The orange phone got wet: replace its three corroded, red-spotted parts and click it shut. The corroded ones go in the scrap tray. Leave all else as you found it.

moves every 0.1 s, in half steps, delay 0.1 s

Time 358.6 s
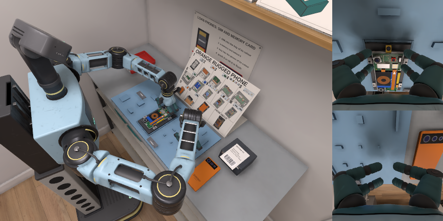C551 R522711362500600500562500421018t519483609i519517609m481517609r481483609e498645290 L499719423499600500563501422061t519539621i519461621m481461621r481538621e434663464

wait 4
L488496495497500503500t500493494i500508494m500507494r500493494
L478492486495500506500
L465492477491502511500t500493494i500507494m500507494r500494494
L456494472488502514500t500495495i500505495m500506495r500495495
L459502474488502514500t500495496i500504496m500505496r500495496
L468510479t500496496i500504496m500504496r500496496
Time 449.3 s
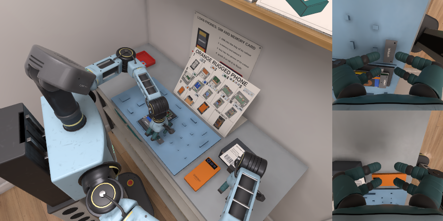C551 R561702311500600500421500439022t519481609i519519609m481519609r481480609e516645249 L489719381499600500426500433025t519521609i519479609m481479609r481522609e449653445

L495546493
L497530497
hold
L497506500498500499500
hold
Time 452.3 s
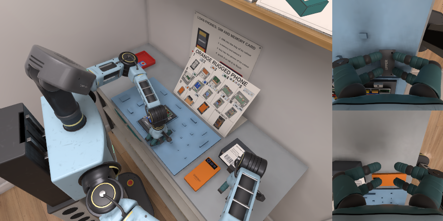C551 R561702311500600500421500439022t519481609i519519609m481519609r481480609e516645249 L489728380500600501422501438017t519517609i519483609m481483609r481517609e450657444

L499482502
L497482500
L497486500
hold
hold
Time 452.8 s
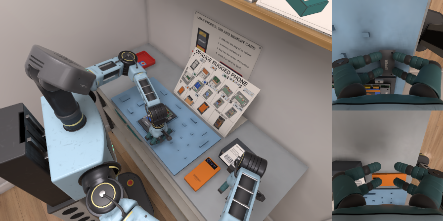C551 R561702311500600500421500439022t519481609i519519609m481519609r481480609e516645249 L489725380500600500422501438017t519517609i519483609m481483609r481517609e450656444

hold
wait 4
L499476502
L499454504
L501438517
L502442534
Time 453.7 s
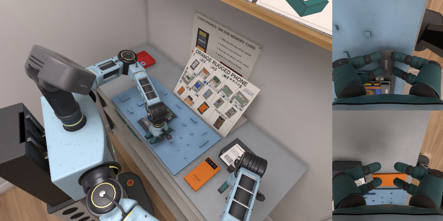C551 R561702311500600500421500439022t519481609i519519609m481519609r481480609e516645249 L489720380501600500422501438017t519517609i519483609m481483609r481517609e449653445

L508456563
L512474593499502502500
L516488615
L517494629502502501500
L516498626502502501500
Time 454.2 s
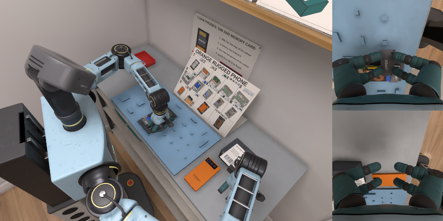C551 R561702311500600500421500439022t519481609i519519609m481519609r481480609e516645249 L492714395500600500421500439017t519517609i519483609m481483609r481517609e439650452

L514502617
L512512596
L509524575
L505532549i500508495m500508495
L502532528
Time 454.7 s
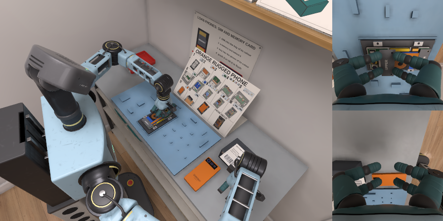C551 R561702311500600500421500439022t519481609i519519609m481519609r481480609e516645249 L495715414499600500421499439017t519517609i519483609m481483609r481517609e431650456

L499522513
L499512504
hold
hold
hold
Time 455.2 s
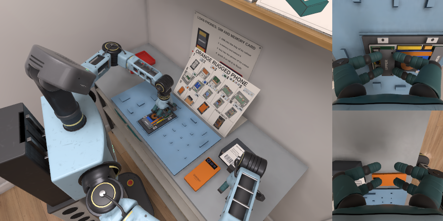C551 R561702311500600500421500439022t519481609i519519609m481519609r481480609e516645249 L495719417500600500421500439017t519517609i519483609m481483609r481517609e430652456

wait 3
L498502499
L497506497501502498500
L497510497
L497510497
L498510499
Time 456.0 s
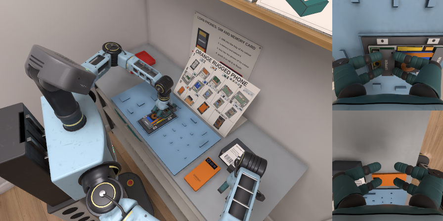C551 R561702311500600500421500439022t519481609i519519609m481519609r481480609e516645249 L495720417500600501420501440017t519517609i519483609m481483609r481517609e430652456

L498510499
hold
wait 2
L497506500
L497510500
L497514500
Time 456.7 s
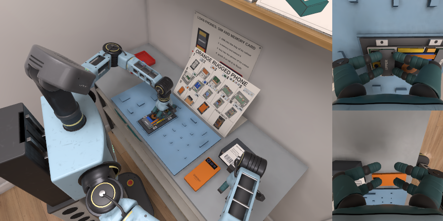C551 R561702311500600500421500439022t519481609i519519609m481519609r481480609e516645249 L495722417500600501420501440017t519517609i519483609m481483609r481517609e431653456

L497518500
L497520500
L497522500
hold
hold
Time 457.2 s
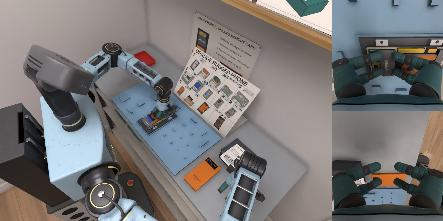C551 R561701311500600500421500439022t519481609i519519609m481519609r481480609e516645249 L495722417501600501420501440017t519516608i519483608m481484608r481517608e431653456

hold
L498514499
L498508499
L498502499
L498500499
L498498499
hold
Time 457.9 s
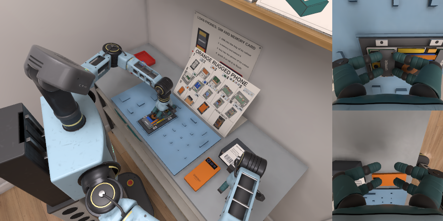C551 R561702311500600500421500439022t519481609i519519609m481519609r481480609e516646249 L495722417500600501420501440017t519516608i519483608m481484608r481517608e431653456

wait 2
Lt500496498i500506497m500506497
Lt500499499i500503498m500503498r500497498
Lt500502500i500499500m500498500r500501500
Lt500503501i500497501m500497501r500503501
Lt500504501m500496501
Li500496501r500504501
L500498500t500503501m500496501
